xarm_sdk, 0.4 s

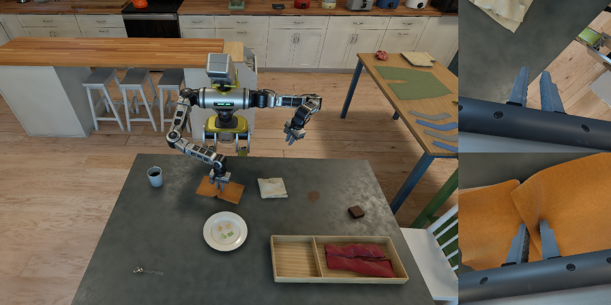R 463 -4 14, 4 -1 -100, -23 -97 0, 17. L 325 367 263, -13 -15 -98, -84 -50 19, 18. Base. Camera 1451 108 1210, -73 -4 -68, -5 100 -1
right.set_servo_cartesian([462.7, -3.7, 13.8, -179.9, -2.5, -13.4])
right.set_gripper_position(130)
left.set_servo_cartesian([325.3, 366.7, 263.1, 168.9, -3.6, -58.4])
left.set_gripper_position(136)
base.move(0.0, 0.0, 0.0)

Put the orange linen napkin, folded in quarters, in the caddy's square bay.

right.set_servo_cartesian([458.8, -4.0, 12.4, -179.9, -15.3, -13.4])
right.set_gripper_position(128)
left.set_servo_cartesian([325.7, 366.7, 262.9, 168.9, -3.6, -58.4])
